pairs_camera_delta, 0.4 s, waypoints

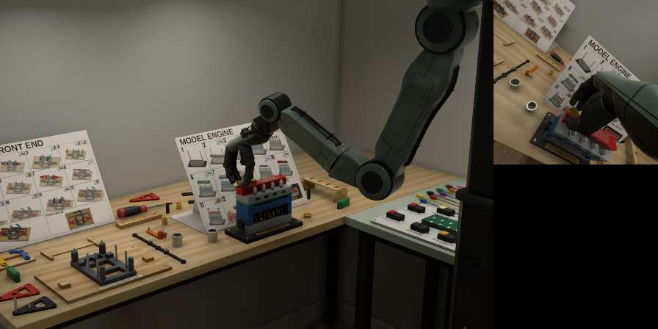R -17 42 2120, 0 96 29, -64 -22 74, 27, tips 20 32 149, 31 79 150, 8 78 150, -14 48 80. Base. Camera 1648, 0 -96 -29

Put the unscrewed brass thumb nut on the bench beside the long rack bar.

position x=+0 y=+0 z=+0 grip=-12 thumb thumb_x=+0 thumb_y=+6 thumb_z=+0 index index_x=+0 index_y=-6 index_z=+0 middle middle_x=+0 middle_y=-8 middle_z=+0 ring ring_x=+0 ring_y=+0 ring_z=-1 | base forward=+0 left=+0 turn_left=+0.0
